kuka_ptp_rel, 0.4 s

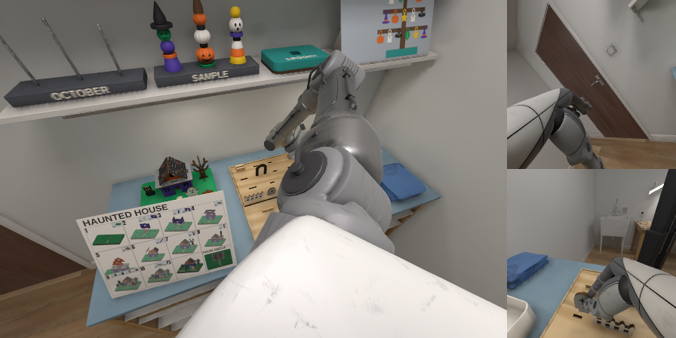R joints 43 89 -102 88 104 -78 -129, 181 -731 915, -37 -44 -82, -77 63 1, 0, tips 18 44 133, 18 60 135, 7 47 76, -11 44 68. L joints -10 52 -20 132 -7 -50 57, 520 353 1043, 46 0 -89, -89 1 -46, 104, tips 9 10 133, 25 -112 135, 6 -113 135, -11 -113 131. Torso joints 871. Base. Head -58 47. Camera 94 -69 1569, 36 -58 -73, -85 -53 0

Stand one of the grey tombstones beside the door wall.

R: PTP_REL {A1 5.20, A2 -2.24, A3 3.57, A4 4.51, A5 1.46, A6 -5.76, A7 9.42}
R: GRIP(0.2)
R: SET_middle({middle_x 0.1, middle_y 0.1, middle_z -4.5})
R: SET_ring({ring_x 0.0, ring_y 0.8, ring_z -3.8})
L: PTP_REL {A1 -0.07, A2 0.00, A3 0.03, A4 0.07, A5 -0.04, A6 -0.01, A7 0.00}
